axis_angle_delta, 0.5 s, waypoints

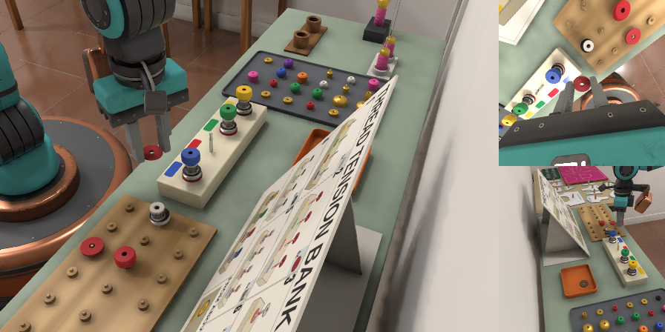R 633 43 103, 0 -1 -100, -17 -99 1, 31. Camera 1079 -226 536, -50 54 -68, 72 70 2

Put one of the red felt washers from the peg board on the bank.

position: 0.6 10.5 0.4; rotation: 0.05 0.01 1.00 10.4; gripper: 2.5
